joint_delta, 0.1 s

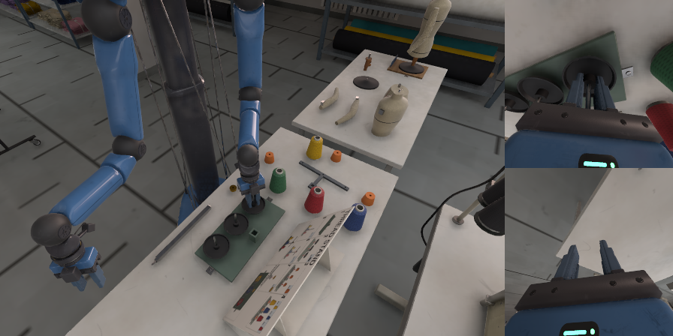R joints 46 14 88 5 -91 -22, 434 -551 134, 19 -8 -98, 40 92 0, 40. L joints -35 -3 92 -5 -79 23, 402 13 42, 20 -4 -98, 21 98 0, 23. Torso joints 759. Base. Camera 901 -305 884, -57 36 -74, 55 84 -1

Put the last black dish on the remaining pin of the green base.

L500500499500501500517 B500500500
